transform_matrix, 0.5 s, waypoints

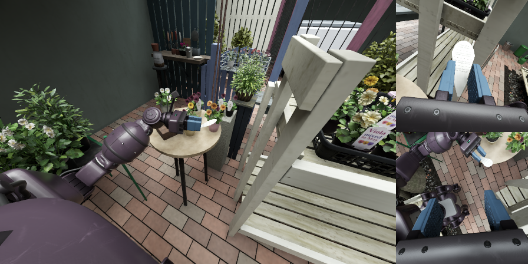R 559 89 1286, -4 51 -86, 96 -22 -17, 66. L 622 234 924, 38 -92 -7, -91 -39 17, 23. Camera 272 41 1240, 65 36 -67, 48 -88 0
right matrix: 0.278 0.960 -0.036 0.559 0.832 -0.223 0.508 0.089 0.479 -0.171 -0.861 1.286; gripper: 0.066
left matrix: 0.182 -0.906 0.382 0.622 0.000 -0.388 -0.922 0.234 0.983 0.168 -0.071 0.924; gripper: 0.023

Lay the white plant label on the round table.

right matrix: 0.278 0.960 -0.036 0.559 0.833 -0.222 0.507 0.089 0.479 -0.171 -0.861 1.286
left matrix: 0.321 -0.815 0.482 0.633 -0.352 -0.575 -0.738 0.279 0.879 0.067 -0.471 0.814; gripper: 0.018
